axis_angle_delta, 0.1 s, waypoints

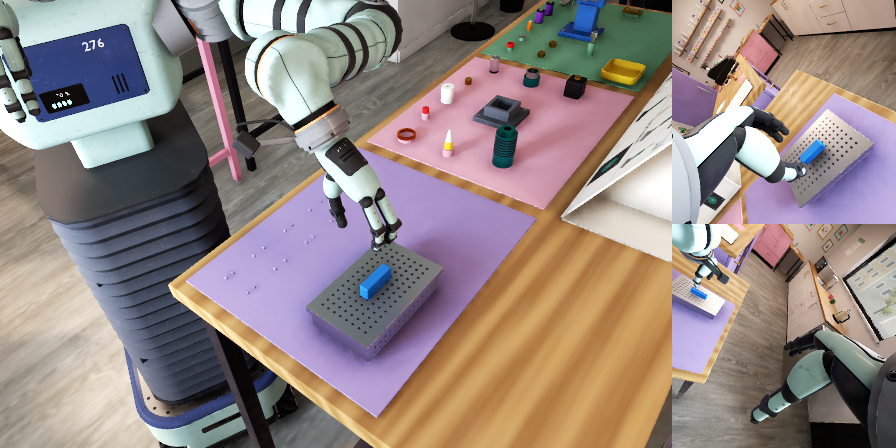R 403 -38 321, 0 0 -100, 100 0 0, 81, tips 13 -10 103, 18 89 104, 3 89 105. L 595 252 131, -1 3 -100, -93 -37 0, 45, tips 13 -11 104, 18 -69 105, 3 -68 105. Base. Camera 1023 58 571, -69 27 -67, 43 90 -8

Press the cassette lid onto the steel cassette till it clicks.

right position: 0.0 0.0 0.0; rotation: 0.54 -0.84 0.04 0.1
left position: -4.0 -1.8 4.7; rotation: -0.17 0.99 0.03 0.8; gripper: 5.0; thumb: 0.0 0.3 0.0; index: 0.0 -0.2 0.0; middle: 0.0 -0.2 0.0
base: 0.0 0.0 0.0
